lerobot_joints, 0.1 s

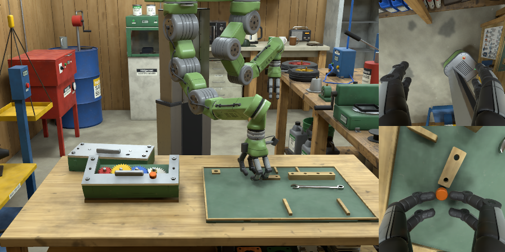R joints 9 9 31 65 132 132 141, 540 -268 880, 0 0 -100, 95 -30 -1, 23, tips 18 -18 131, 18 20 131, -18 20 131, -18 -21 130. L joints 92 -49 76 90 71 -160 110, 70 468 978, 0 0 -100, 66 -76 0, 126, tips 18 74 147, 18 -74 147, -18 -74 147, -18 74 147. Torso joints 779. Base. Camera 1360 -1325 1498, -70 64 -31, 68 74 0
{"right_j1.pos": 8.8, "right_j2.pos": 8.9, "right_j3.pos": 30.6, "right_j4.pos": 64.6, "right_j5.pos": 132.1, "right_j6.pos": 131.6, "right_j7.pos": 140.6, "right_grip.pos": 18, "right_thumb_x.pos": 18.2, "right_thumb_y.pos": -18.1, "right_thumb_z.pos": 130.6, "right_index_x.pos": 18.4, "right_index_y.pos": 20.4, "right_index_z.pos": 130.5, "right_middle_x.pos": -18.4, "right_middle_y.pos": 20.3, "right_middle_z.pos": 130.7, "right_ring_x.pos": -18.4, "right_ring_y.pos": -21.0, "right_ring_z.pos": 130.3, "left_j1.pos": 92.2, "left_j2.pos": -49.0, "left_j3.pos": 76.4, "left_j4.pos": 89.8, "left_j5.pos": 70.8, "left_j6.pos": -160.4, "left_j7.pos": 109.6, "left_grip.pos": 100, "left_thumb_x.pos": 18.4, "left_thumb_y.pos": 74.0, "left_thumb_z.pos": 146.6, "left_index_x.pos": 18.4, "left_index_y.pos": -74.1, "left_index_z.pos": 146.5, "left_middle_x.pos": -18.4, "left_middle_y.pos": -74.1, "left_middle_z.pos": 146.5, "left_ring_x.pos": -18.4, "left_ring_y.pos": 74.1, "left_ring_z.pos": 146.5, "t1.pos": 779.2, "forward.pos": 0.0, "left.pos": 0.0, "turn_left.pos": 0.0}

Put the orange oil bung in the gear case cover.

{"right_j1.pos": 8.8, "right_j2.pos": 8.7, "right_j3.pos": 30.2, "right_j4.pos": 64.8, "right_j5.pos": 132.6, "right_j6.pos": 130.8, "right_j7.pos": 141.1, "right_grip.pos": 14, "right_thumb_x.pos": 18.2, "right_thumb_y.pos": -16.5, "right_thumb_z.pos": 130.5, "right_index_x.pos": 18.4, "right_index_y.pos": 16.3, "right_index_z.pos": 130.5, "right_middle_x.pos": -18.4, "right_middle_y.pos": 16.2, "right_middle_z.pos": 130.7, "right_ring_x.pos": -18.4, "right_ring_y.pos": -16.7, "right_ring_z.pos": 130.3, "left_j1.pos": 92.2, "left_j2.pos": -49.0, "left_j3.pos": 76.4, "left_j4.pos": 89.8, "left_j5.pos": 70.8, "left_j6.pos": -160.4, "left_j7.pos": 109.6, "left_grip.pos": 100, "left_thumb_x.pos": 18.4, "left_thumb_y.pos": 74.0, "left_thumb_z.pos": 146.6, "left_index_x.pos": 18.4, "left_index_y.pos": -74.1, "left_index_z.pos": 146.5, "left_middle_x.pos": -18.4, "left_middle_y.pos": -74.1, "left_middle_z.pos": 146.5, "left_ring_x.pos": -18.4, "left_ring_y.pos": 74.1, "left_ring_z.pos": 146.5, "t1.pos": 779.2, "forward.pos": 0.0, "left.pos": -0.1, "turn_left.pos": 0.0}
